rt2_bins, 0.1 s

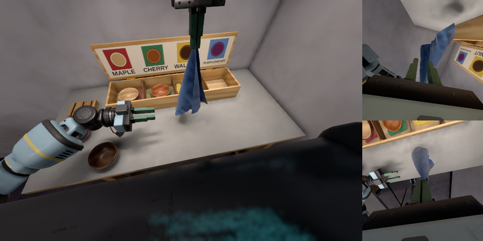R 492 -123 400, -10 0 -99, 3 -100 0, 2. L 445 39 187, -2 -99 -11, 100 -1 -1, 24. Base. Head -12 55. Camera 147 -14 550, 56 -11 -82, -20 -98 0

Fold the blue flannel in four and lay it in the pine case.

0 128 126 128 128 129 116 255 128 124 127 128 128 128 199 128 128 128 128 128
